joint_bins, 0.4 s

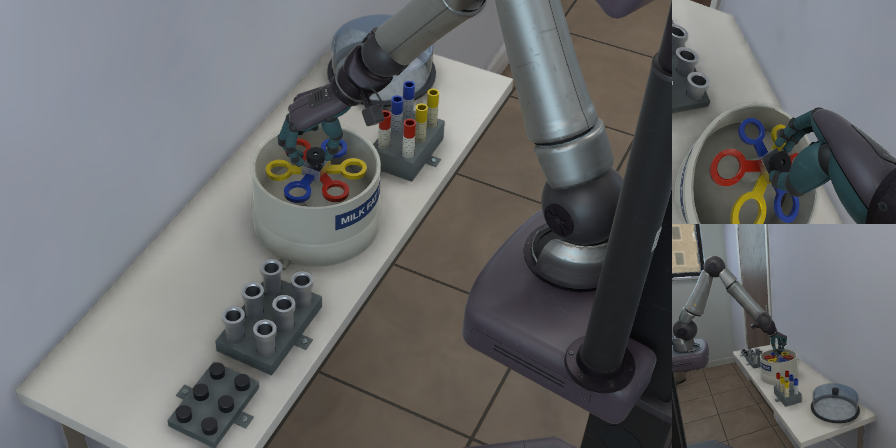R joints 12 31 -1 110 -108 -30 63, 539 -10 155, 7 -4 -100, 75 66 3, 32, tips 12 19 125, 24 65 125, 6 66 125, -10 43 56, -22 42 51. Torso joints 717. Base. Camera -321 1060 1365, 43 -56 -71, -80 -60 0

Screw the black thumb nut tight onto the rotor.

117 137 123 111 114 124 147 121 129 122 128 128 136 129 128 136 129 128 125 130 128 126 130 128 128 128 128
